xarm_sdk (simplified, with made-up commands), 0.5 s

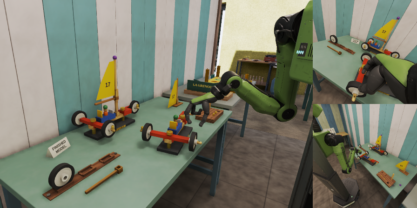R 394 -183 161, 17 23 -96, 89 -45 5, 33, tips 15 23 124, 24 70 125, 6 70 125, -10 40 66. Base. Camera 587 611 493, -3 -95 -31, -100 2 3
arm.set_servo_cartesian([394.0, -183.5, 161.4, 177.3, -16.3, 63.9])
arm.set_gripper_position(291)
arm.move_thumb(15.3, 22.5, 124.4)
arm.move_index(24.0, 70.3, 125.3)
arm.move_middle(6.4, 70.3, 125.1)
arm.move_ring(-9.7, 39.9, 65.5)
base.move(0.0, 0.0, 0.0)

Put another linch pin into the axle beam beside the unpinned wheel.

arm.set_servo_cartesian([393.3, -183.9, 171.7, 177.3, -16.0, 63.8])
arm.set_gripper_position(290)
arm.move_thumb(15.4, 22.5, 124.4)
arm.move_index(23.9, 71.3, 125.3)
arm.move_middle(6.4, 70.0, 125.1)
arm.move_ring(-9.7, 39.9, 65.6)
